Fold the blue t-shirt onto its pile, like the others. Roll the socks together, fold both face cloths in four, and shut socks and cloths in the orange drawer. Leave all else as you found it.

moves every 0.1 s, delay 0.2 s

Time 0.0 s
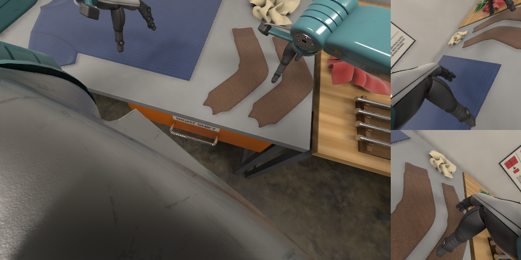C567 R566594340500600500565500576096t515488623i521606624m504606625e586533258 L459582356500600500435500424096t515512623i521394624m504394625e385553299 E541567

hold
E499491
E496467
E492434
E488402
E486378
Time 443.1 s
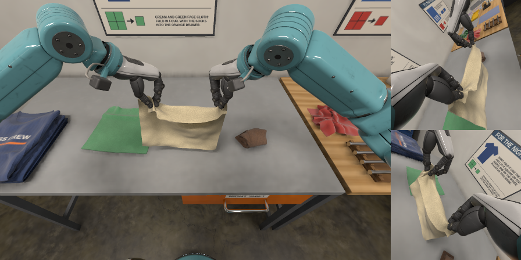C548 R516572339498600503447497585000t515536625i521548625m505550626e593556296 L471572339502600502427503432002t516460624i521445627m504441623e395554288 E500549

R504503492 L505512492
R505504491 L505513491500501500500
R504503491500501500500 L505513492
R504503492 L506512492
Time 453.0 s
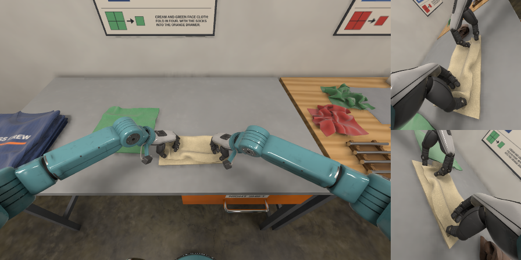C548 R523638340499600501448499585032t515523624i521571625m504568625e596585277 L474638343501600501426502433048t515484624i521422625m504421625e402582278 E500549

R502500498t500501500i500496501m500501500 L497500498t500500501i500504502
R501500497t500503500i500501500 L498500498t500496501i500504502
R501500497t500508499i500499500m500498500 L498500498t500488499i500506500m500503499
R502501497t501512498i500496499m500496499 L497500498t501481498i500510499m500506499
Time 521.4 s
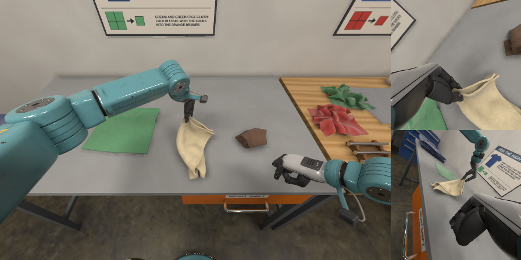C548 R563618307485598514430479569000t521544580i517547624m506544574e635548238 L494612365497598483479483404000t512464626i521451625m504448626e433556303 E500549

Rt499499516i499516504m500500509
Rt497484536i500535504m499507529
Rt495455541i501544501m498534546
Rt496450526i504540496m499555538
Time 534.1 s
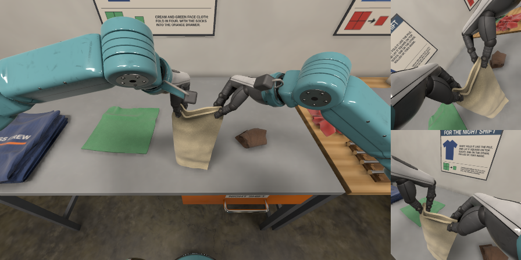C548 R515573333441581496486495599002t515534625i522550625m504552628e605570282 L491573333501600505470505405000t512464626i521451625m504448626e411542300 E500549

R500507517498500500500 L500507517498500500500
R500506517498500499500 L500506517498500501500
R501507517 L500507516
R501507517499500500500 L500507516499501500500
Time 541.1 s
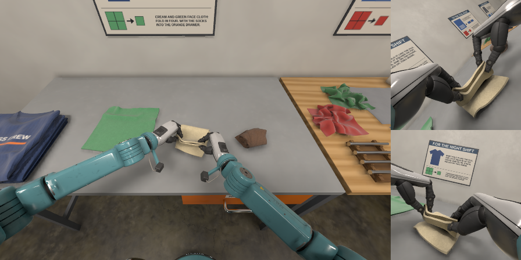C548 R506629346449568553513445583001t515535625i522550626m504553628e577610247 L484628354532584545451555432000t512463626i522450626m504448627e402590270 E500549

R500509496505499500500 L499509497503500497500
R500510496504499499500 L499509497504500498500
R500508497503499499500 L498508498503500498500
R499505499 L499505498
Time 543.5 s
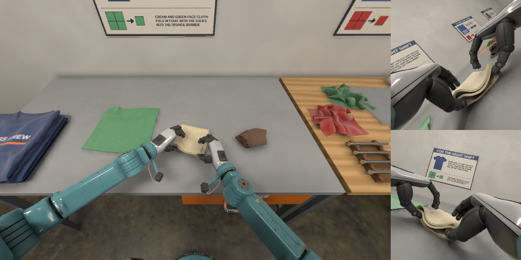C548 R506633344449564557511438578034t515522624i521572625m504571625e571612239 L483632353536579550454562436035t515478624i521428625m504428625e405596262 E500549

R502497493 L496497493
R502497493e509499497 L496497493
R502497492e508498497 L496497493
R502497492 L496497493
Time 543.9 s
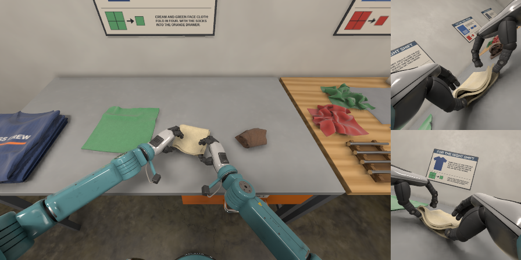C548 R507632341448564557511438578034t515522624i521572625m504571625e573612237 L481631350536579550454562436034t515478624i521428625m504428625e402596260 E500549

R502498493 L496497493
R502498493 L496498494
R501498494 L497499495
R501498495 L497499495
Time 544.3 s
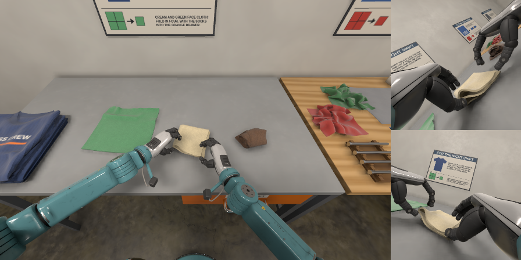C548 R508631338448564557511438578034t515522624i521572625m504571625e575612235 L480630347536579550454562436034t515478624i521428625m504428625e400596257 E500549

R503494497498499498500 L496496495498500501500
R506491496496499496500 L494492495497500502500
R509486495493498494500 L493487494496500503500e481479511
R511483492491497493500 L490484492494500504500e478474513
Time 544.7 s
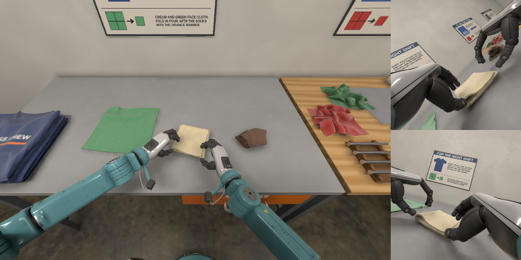C548 R509629336449566556509440579034t515522624i521572625m504571625e581610237 L478629345535580549453560435034t515478624i521428625m504428625e397593257 E500549

R512482492490497492500 L489482492493500505500
R511482492490497492500 L490483491493500505500
R511481492490497492500 L489483491494500504500
R511482492490497492500 L489483491494501504500
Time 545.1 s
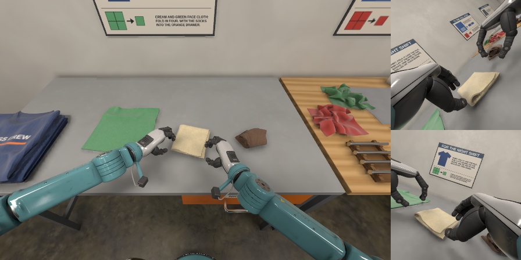C548 R513623333454576547502448585034t515522624i521571625m504571625e592605245 L474623342531585543451553431034t515478624i521428625m504428625e390585261 E500549

R509485494492497494500 L492486492495501504500
R506490495495498496500 L494491495496500503500
R503495497497499498500 L497496498
hold
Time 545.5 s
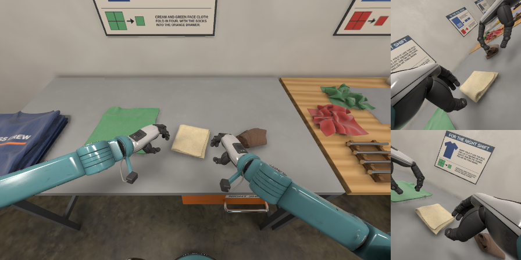C548 R518616329461586534493460591034t515522624i521571625m504571625e601598253 L470616338526590536447544427034t515478624i521428625m504428625e384575264 E500549

hold
hold
B500502500
B498509500
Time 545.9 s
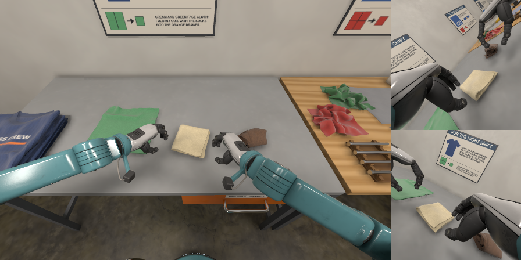C548 R519615328463587532491463592034t515522624i521571625m504571625e602597254 L469616337525591534447542426034t515478624i521428625m504428625e383574264 E500549

B495520500
L498500499 B491531500
B489540501
B487548501
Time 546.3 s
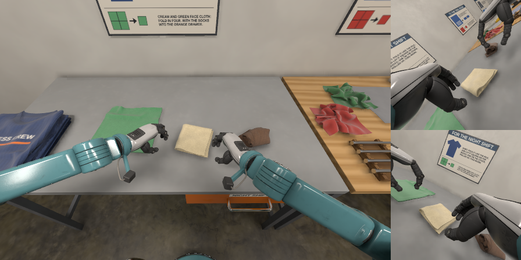C548 R518615328462587532492463592034t515522624i521571625m504571625e603597255 L469615337524591534447542426034t515478624i521428625m504428625e384574264 E500549

B485554500
B484559500
B483562501
B483563501
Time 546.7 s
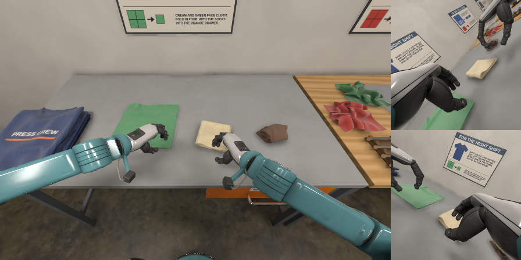C548 R518615328462587532492463592034t515522624i521571625m504571625e605597255 L469616337525591534447542426034t515478624i521428625m504428625e386574265 E500549

B483563500
B483561500
B484557501
B486551501
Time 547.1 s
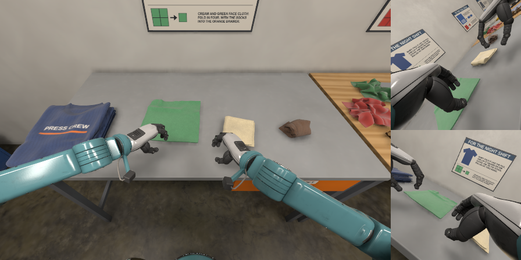C548 R519615328463587532492463592034t515522624i521571625m504571625e602597254 L469616337525591534447542426034t515478624i521428625m504428625e383574264 E500549

B488544500
B490536500
B493527500
B496516500
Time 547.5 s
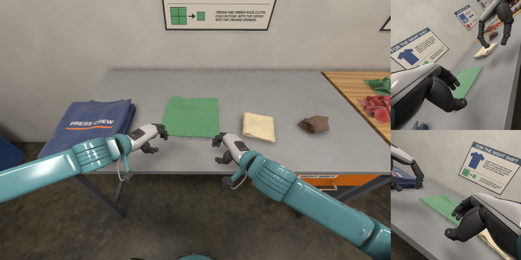C548 R519615328463587532492463592034t515522624i521571625m504571625e604597255 L469616337525591534447542426034t515478624i521428625m504428625e386574264 E500549

B498506500
hold
hold
hold
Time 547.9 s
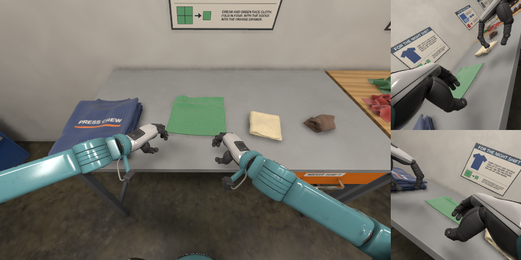C548 R518615328463587532492463592034t515522624i521571625m504571625e601597254 L469616337525591534447542426034t515478624i521428625m504428625e383574264 E500549

hold
hold
hold
R503501509498500498500t500499500i500501500m500501500 L501502509498497501500t500501500i500499500m500499500
R505503519497500495500 L501504519496495502500
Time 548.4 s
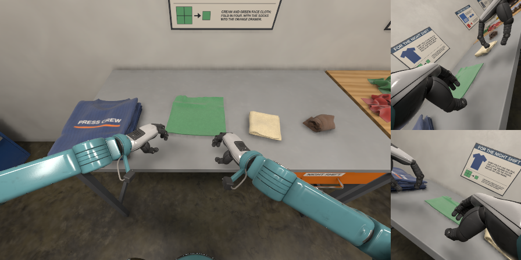C548 R518615328463587532492463592034t515522624i521571625m504571625e601597254 L469615337525591534447542426034t515478624i521428625m504428625e383574264 E500549

R507506530495500493500 L502506528494492503500
R509508534494500491500 L502507533492490503500
R509509535494500491500 L502508534491489504500
R509510534493500490500 L502510532492488504500
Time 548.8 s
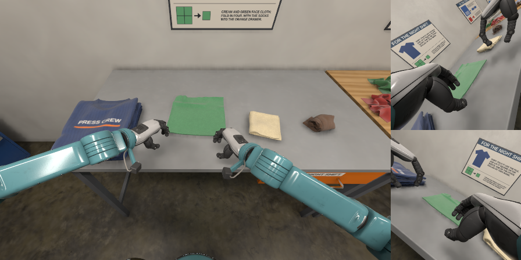C548 R521617337470591527489469594036t515521624i521572625m504572625e599593264 L470618346519594530453535419036t515478624i521427625m504427625e390575272 E500549

R508511532493500490500 L503511530492488504500
R507511529494500490500 L502511528492488504500
R506512527494500490500e486488524 L502512525492489504500
R505513525494500491500 L502513523492489504500
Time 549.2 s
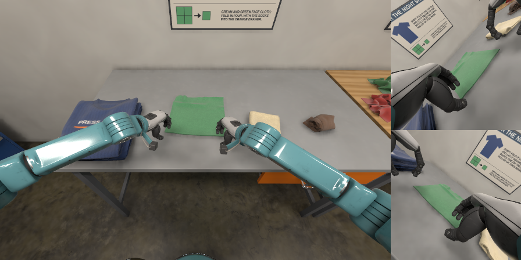C548 R525622350481597518485479597036t515521624i521572625m504572625e595590273 L470622357511597521464523410036t515479624i521427625m504427625e399576280 E500549

R505513524494500492500 L502513521492490504500e528496518
R504514521493500493500 L503514518492491503500e527495516
R504515520494500495500 L502515516494495502500
R504518518495500497500 L502517514495498501500
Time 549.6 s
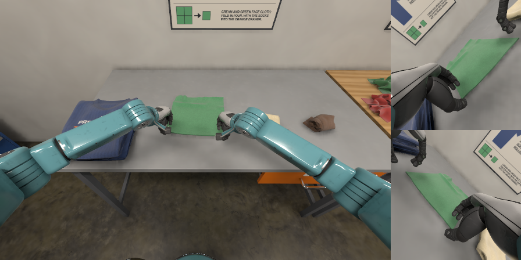C548 R528628361496600508483492598036t515521624i521572625m504572625e586584284 L471628368502600508479508402036t515479624i521427625m504427625e414575290 E500549

R503518514495500499500 L501518511495500501500
R502516509496500499500 L501516507496500501500
R501513505 L500513504498500501500
R500510501 L500510501
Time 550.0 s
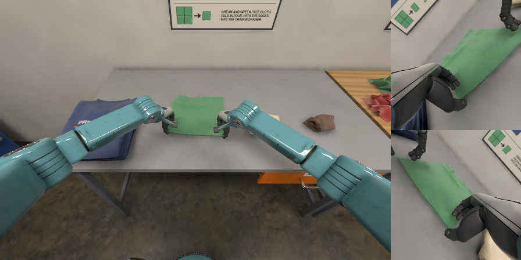C548 R529635368500600499483501598036t515521624i521572625m504572625e580583288 L471635373500600499482499402036t515479624i521427625m504427625e422575293 E500549

R500507500500500500500 L500507500
R500505500 L501504500
L500503500
hold
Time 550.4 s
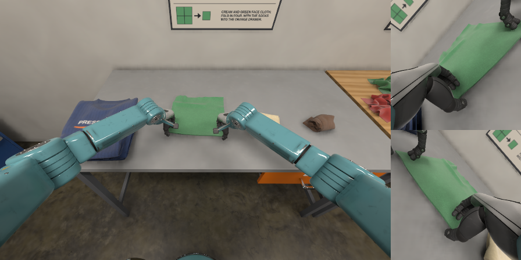C548 R530639369500600498483502598036t515521624i521572625m504572625e578583288 L471639373500600498482498402036t515479624i521428625m504428625e424576293 E500549

Lm500500501
hold
R500502498 L500502498
R500502494 L500502493
R500502488m499501501 L500502486
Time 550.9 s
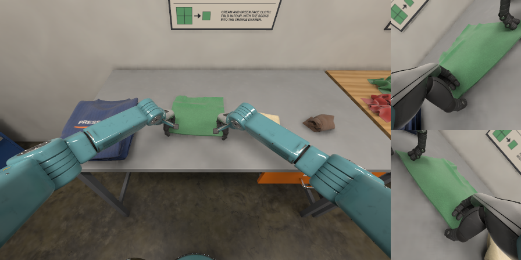C548 R530639369500600499483501598036t515521624i521572625m504572625e579584288 L472639373500600499482499402036t515479624i521428625m504428625e424576293 E500549

R501502482 L499502478500500500500
R501502477500500500500 L499502473
R500503475 L499502471i500501500
R500503474 L499502470500500500500
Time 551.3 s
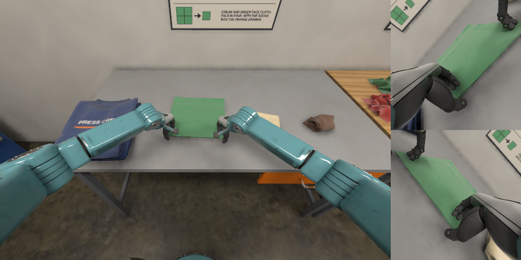C548 R530639362500600500482500598037t515521624i521573625m503573626e583586284 L472639366500600500483500402036t515479624i521427625m504428626e417579289 E500549

R501503473i500499501m501499500 L499502470e481504488
R501503473500500500500 L499502470i500501501
R500503472e514505487 L500502470500500500500
R500503471500500500500e514504486 L500503469i500502500
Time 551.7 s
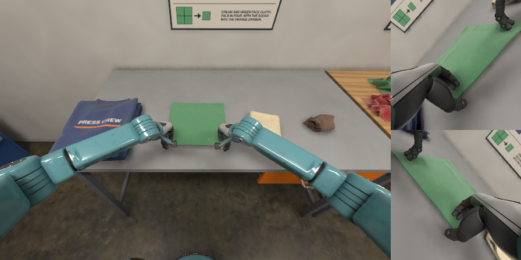C548 R530639352500600501482499598037t515521624i521573626m504573626e589589278 L471639353500600501482501402036t515479624i521427626m504428626e410581284 E500549

R500503470500500501500i500499499m500499499e513505484 L499503467501500500500
R500503469501500501500e513507482 L499503466501500500500
R501503469501500500500i500499499e512506482 L499503467501500500500
R500503471502500500500m500499500e510506483 L499503470502500500500
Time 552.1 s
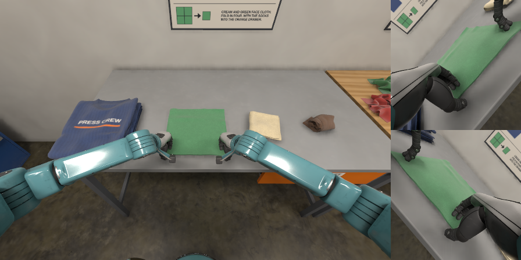C548 R530639340499600503482497598036t515521624i521572625m504573625e594591272 L472639340500600503482503402036t515479624i521428626m504427626e404584278 E500549

R500504476504500501500e509506482 L499504475504500499500
R501504480507501501500e509506481 L499504480507500499500m500500499
R501505484510501501500 L499505483510500498500
R500506486513500502500m500499501 L500506485512500498500
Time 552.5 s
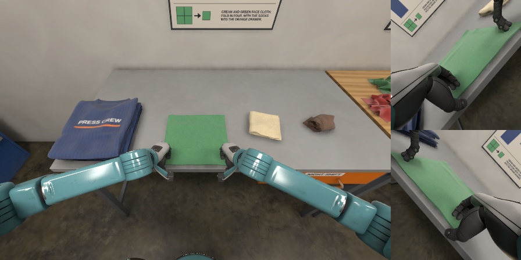C548 R530640330498599510483489598036t515522624i521572625m504572625e599594264 L471640331502599511483511402036t515479624i521428626m504427625e399586271 E500549

R500506487514500503500 L499506487514500498500i500501499m500501500
R501506488514500503500i499499500 L499506489514500497500
R501506490513500502500 L499506491514500497500
R500506492513500502500 L500506493514500497500
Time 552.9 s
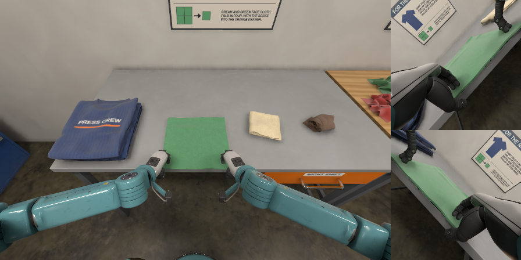C548 R530641326495595530484469594037t515522624i521572625m504574626e601597254 L471641326505595530483530406036t515479624i521428625m504427625e397591262 E500549

R500506494514500503500i500499500 L500506494514500498500
R500506494514500503500m500497499 L500505494514500498500i500501500e501508485
R500506494514500502500i501499500 L500505494514500497500m500502500e502507487
R500506495514500502500m500496499 L499506495514500497500
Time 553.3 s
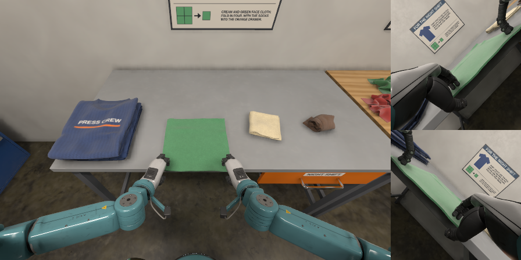C548 R530642325492588547485453587037t515521624i520572625m504574626e601599247 L471643325508588547485547413036t515479624i521428625m504427625e397594256 E500549

R500506496514500503500 L499505497514500497500m500502500
R500505497514500503500 L500505497514500498500
R500505498511500502500m500497499 L500504498511500498500i500501500m500502500
R500504498508500502500 L500503499508500498500
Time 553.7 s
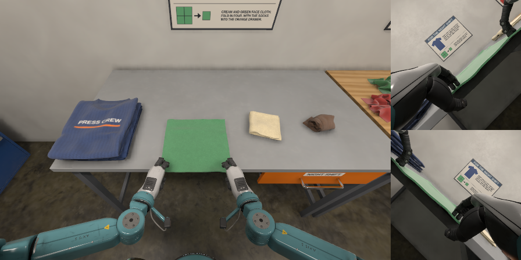C548 R530644324489575566487433574036t515521624i521573625m504572625e598603238 L471644324511575565487566426036t515479624i521428625m504427625e399598249 E500549

Lm500502500
hold
hold
R499501499501499500500t500503500i500496500m500496500 L500501499502500500500t500498500i500503500m500504500
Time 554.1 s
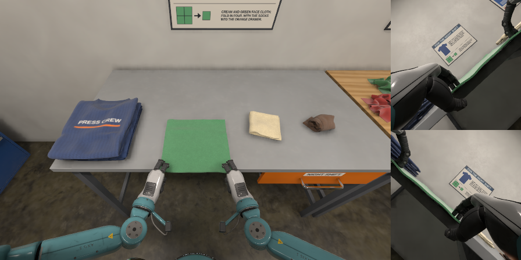C548 R530644323488569571488428568036t515521624i521573625m504572625e597604237 L471644324513570571488572431036t515479624i521428625m504428626e400599248 E500549

R499501499503499500500t500505500i500495500m500495500 L501501499503500500500t500496500i500504500m500506500
R500500499504500501500t500505500i500495500m500495500 L501500499503500500500i500504500
R500500499503500501500t500505500i500494500m500494500 L500500499503500499500t500496500i500505500m500507499
R500499500503500501500t500504500i500494500m500494500 L500499500504500499500t500497500i500505500m500507499
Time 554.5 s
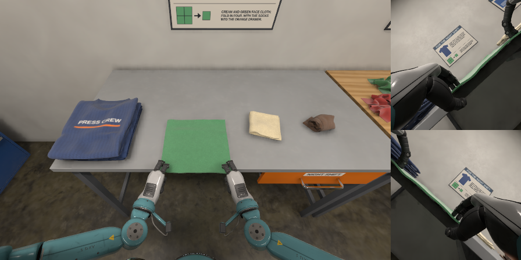C548 R529644323487567574488425565029t515526624i521570626m504570626e597604237 L472644323513567573488574434030t515476624i521430625m504430626e401600248 E500549

R499498501503500500500t500504500i500493499m500494499 L501498501503500500500t500497500i500505500m500507499
R499497501t500504500i500493499m500493499 L501497501t500497500i500505500m500506499
R500496501500500500500t500504500i500493500m500493499 L500496502t500497500i500506500m500506499
R500496501498500500500t500504500i500495500m500494500 L500496502499500500500t499497500i500506500m500506500
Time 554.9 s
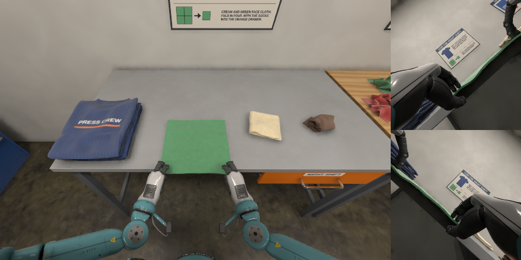C548 R529643324487564576488423563018t516530624i521563625m504564626e596604237 L472643324513564576489577437021t516472624i521436626m504436626e401600248 E500549

R500497501t500504500i500494500m500494500 L500496501498500500500t499496500i500506500m500505500
R499496501498500500500t499504500i500494500m500494500 L500496501497500500500t500496500i500506500m500505500
R500496501497500500500t499505500i500494500m500494500e503498503 L500496501497500500500t500496500i500506499m500506499
R500497500497500500500t500505500i500493499m500493499e504498503 L500496501498500501500t500496500i500507499m500506499
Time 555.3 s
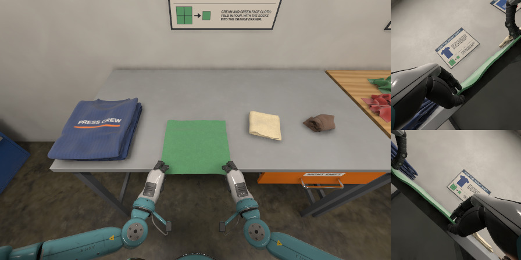C548 R529641324487566574488425565007t515535625i521557626m504557626e597604237 L472641324513566574489575435010t515468624i521443626m504443626e400599248 E500549

R500497500498500499500t500506500i500493499m500493499 L501497500498500501500t500496500i500506500m500505500
R499498500498500499500t500507499i500493498m500492498 L501498500498500500500t500496500m500505500
R500498499498500500500t501511497i499493498m501494497 L500498499498500500500t500495500i500505499m500505500
Rt502527489i497483493m501488494 Lt500493500m500505500
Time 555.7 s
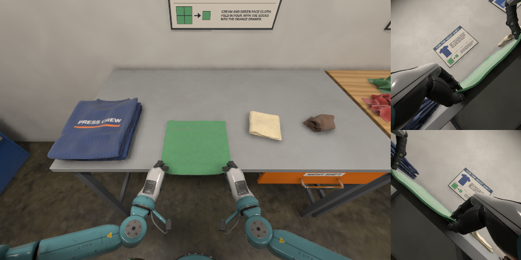C548 R529640324487568572488427567002t515536626i522552626m503554627e598603237 L472640324513568572488573433002t515465625i521449626m504448626e399599248 E500549

R500500499499500500500t505539480i496475487m502484491 L500500499499500500500t500496499i500503499m501502499
R500501500t505543476i494473485m502482490 Lt502481493i498513495m501508496
Ri493475486 Lt504466485i496522489m502513493
Rt505541477i495473485 Lt505457477i496528484m502517491
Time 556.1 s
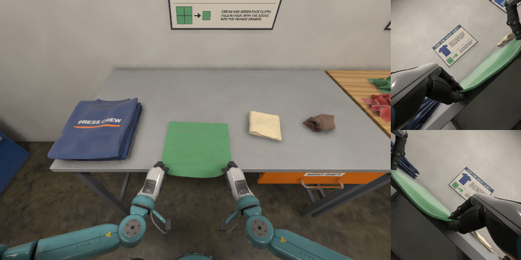C548 R529640324487569571488428568000t515539625i523550626m503549625e599603237 L472640324512570571488572431000t515465625i522450625m504450626e399598248 E500549

hold
Lm503513492
hold
R500497501 L500498501
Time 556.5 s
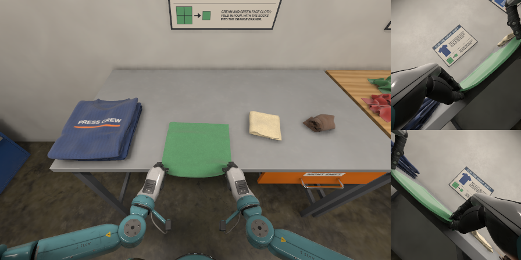C548 R529640324487569571488428568000t515540625i522550626m504549625e599603237 L472640324512570571488572432000t516462625i521451625m503453625e399598248 E500549

R500490503498500500500 L500490503498500500500
R500482506497500499500 L500481505497500501500
R500473508495500499500 L500473507495500501500e491490510
R500468509493500499500 L500468510493500501500e491487515
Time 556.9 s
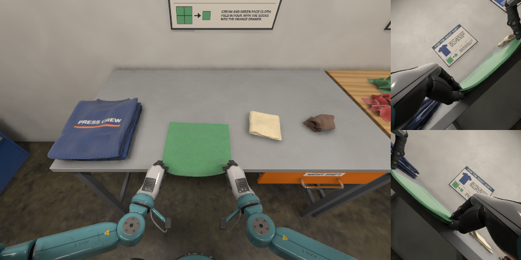C548 R529636325488571569487430570000t515540625i522550626m504549625e600602238 L472636325512571569488570430000t516462625i521451625m504453625e398597249 E500549

R500466511492500499500 L500467511491501502500e491486517
R500466512491499498500 L500467512490501502500e493485519
R500467512490499498500 L500467512490501502500e495484522
R500467512489499498500 L500466513490501502500e496483525
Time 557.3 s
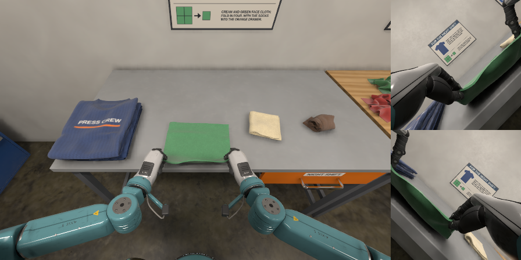C548 R529622329489579561486438578000t515540625i522550626m504549625e603598246 L472623329511579560486561422000t516462625i521451625m504453625e394592256 E500549

R500467512489499498500 L500467513489501502500
R499467513489498498500 L500467513489501502500
R499467512489498498500e498483536 L501467512489502502500
R500467511489499498500e496481535 L501467511490502502500
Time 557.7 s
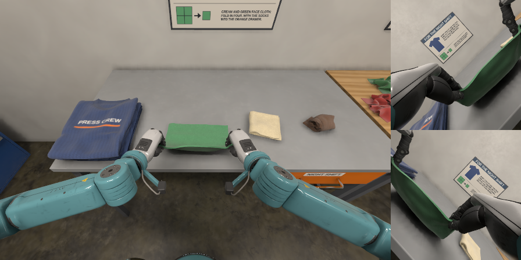C548 R529609334491588547483452586000t515540625i522550626m504549625e603593259 L472609334509588547483548414000t516462625i521451625m504453625e393584266 E500549

R500467511490499498500e493481533 L501467510490501502500
R499466511491499498500 L500466510490501502500
R499467510491499498500 L500467510490501503500
R500467510490499498500 L500467510490501503500
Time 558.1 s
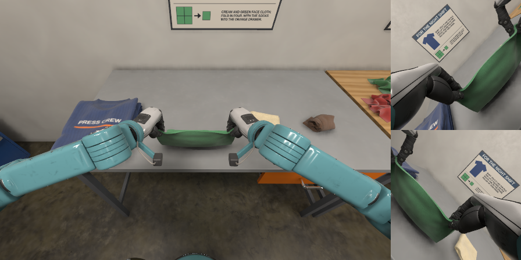C548 R529595338493594534480465592000t515540625i522550626m504549625e601585273 L472595338507594534480535408000t516461625i521451625m504453625e395576277 E500549

R500466509490499498500 L501466509491501502500
R500466509491499498500 L501466509491501502500e510474522
R500466509491499498500 L500466509490501502500
R500469508491499498500 L500469508491501502500
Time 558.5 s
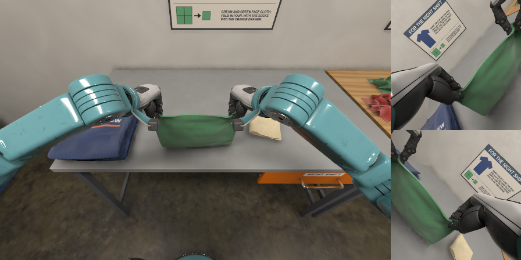C548 R529581341495598521478479595000t515540625i522550626m504549625e595576285 L472581341505598521477521405000t516461624i521451625m504453625e399566287 E500549

R500476506493499498500 L500476505493501502500
R500484503496500499500 L500484503496500501500
R500492501
L500498501
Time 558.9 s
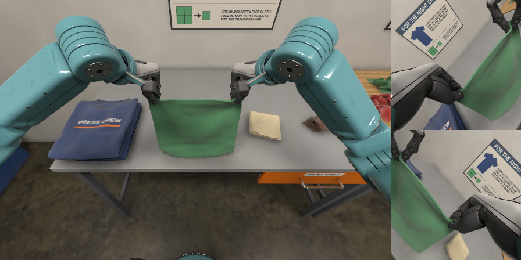C548 R529570343497599511476489596000t515540625i522550626m504549625e591568293 L472570343503599510476511404000t516461624i521451625m504453625e403558293 E500549

hold
hold
hold
hold
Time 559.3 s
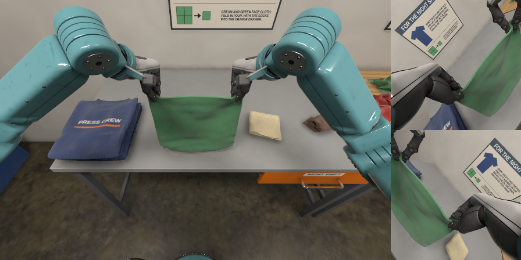C548 R529570343497599510476489597000t515540625i522550626m504549625e590568293 L472570344503599510476511404000t516461624i521451625m504453625e404558293 E500549

hold
hold
hold
hold
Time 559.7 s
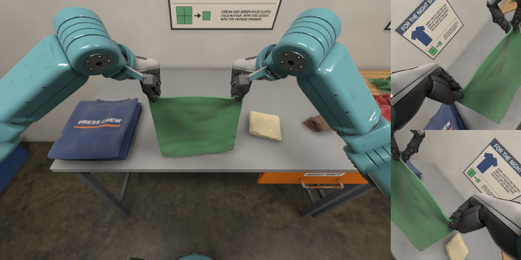C548 R529570343497599511476489597000t515540625i522550626m504549625e590568293 L472570344503599510476511404000t516461624i521451625m504453625e403558293 E500549

hold
hold
hold
hold
